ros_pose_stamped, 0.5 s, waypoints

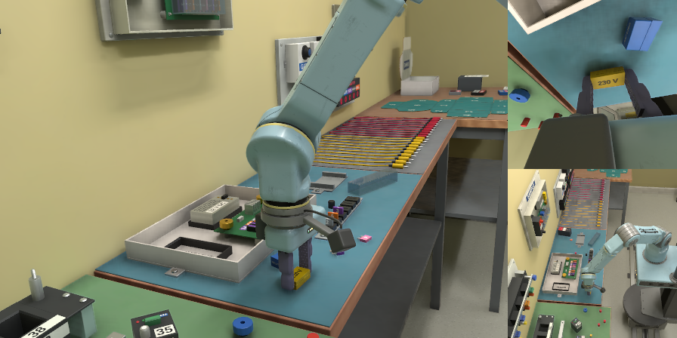R 483 313 11, 0 0 -100, -11 -99 0, 41. Base. Camera 230 855 342, 47 -84 -27, -88 -47 -6
pose: {position: {x: 0.4835, y: 0.3128, z: 0.0113}, orientation: {x: -0.999, y: 0.054, z: 0.000, w: 0.000}}
gripper: {position: 0.0407}
base: {forward: 0.0000, left: 0.0000, turn_left: 0.000}

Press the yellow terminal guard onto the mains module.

pose: {position: {x: 0.5004, y: 0.2956, z: 0.0467}, orientation: {x: -1.000, y: -0.029, z: 0.000, w: 0.000}}
gripper: {position: 0.0316}
base: {forward: 0.0000, left: -0.0006, turn_left: 0.000}
